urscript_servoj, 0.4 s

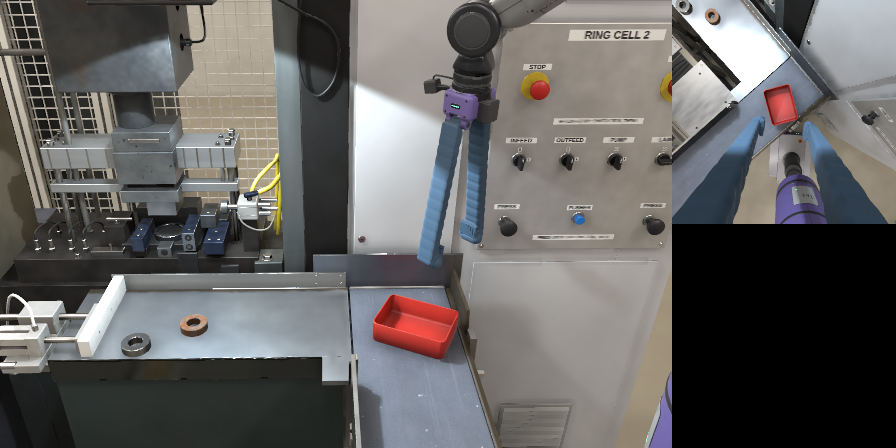R joints -17 10 115 -2 53 21, 546 141 252, 3 -2 -100, -5 -100 2, 103. Torso joints 207. Camera 13 1018 833, 61 -63 -47, -72 -69 0
servoj([-0.2912, 0.1821, 2.0083, -0.0405, 0.9255, 0.3680])
rq_move(117)
set_torso([0.207])

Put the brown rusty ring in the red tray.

servoj([-0.3528, 0.3191, 1.8917, -0.0563, 0.8561, 0.4764])
rq_move(121)
